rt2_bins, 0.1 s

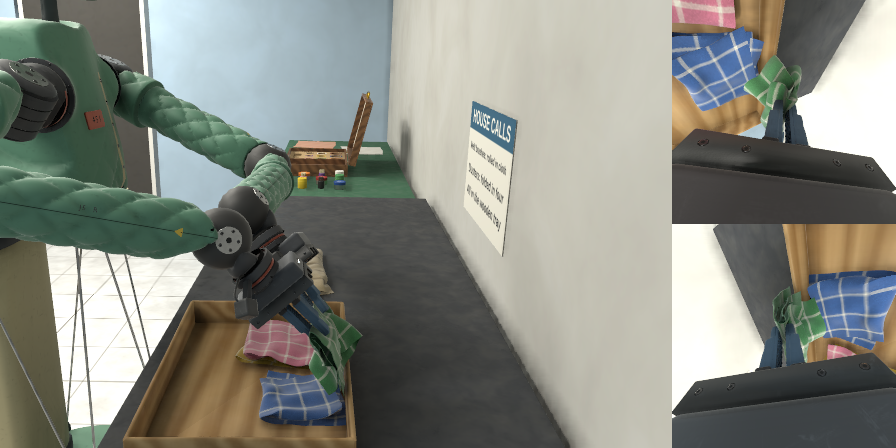R 696 -622 1004, 66 12 -74, -74 -2 -67, 7. L 693 -542 1003, 63 -35 -69, 75 2 67, 6. Base. Camera 720 -1458 1431, 0 96 -29, 100 1 2

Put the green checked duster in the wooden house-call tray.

0 128 128 128 128 128 128 242 128 129 128 128 128 128 243 128 128 128
